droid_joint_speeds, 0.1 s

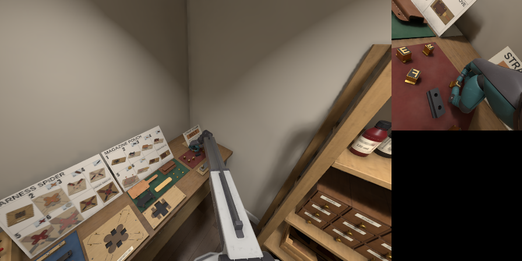R joints 14 81 312 36 -68 -74, 868 -102 812, -1 0 -100, 65 76 -1, 0, tips 18 34 105, 19 60 104, 7 33 79, -8 29 72, -16 30 62. Torso joints 630. Base. Camera 39 144 1628, 79 -25 -56, -30 -95 0

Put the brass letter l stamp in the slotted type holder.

[0.00, 0.08, -0.010, -0.02, -0.06, 0.05, 1.00, 0.006, -0.004, -0.012, 0.000, 0.000, 0.000, 0.000, -0.002, -0.012, 0.000, -0.003, -0.011, 0.000, 0.000, 0.000, 0.000, 0.000, 0.000, 0.00]
